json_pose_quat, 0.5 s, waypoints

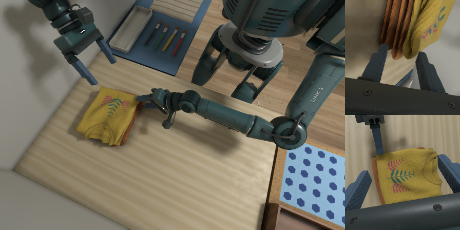R 533 -215 259, 2 56 -83, 85 42 31, 100. L 475 -143 60, 38 -77 -51, 23 -46 86, 43. Base. Camera 631 146 684, -29 -25 -93, -68 74 1
{"right": {"position": [0.533, -0.215, 0.259], "rotation": [0.136, -0.471, -0.831, -0.262], "gripper": 0.100}, "left": {"position": [0.475, -0.143, 0.060], "rotation": [0.481, 0.847, 0.198, 0.111], "gripper": 0.043}, "base": [0.000, 0.000, 0.000]}

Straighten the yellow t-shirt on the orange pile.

{"left": {"position": [0.483, -0.163, 0.058], "rotation": [0.481, 0.847, 0.197, 0.111]}}
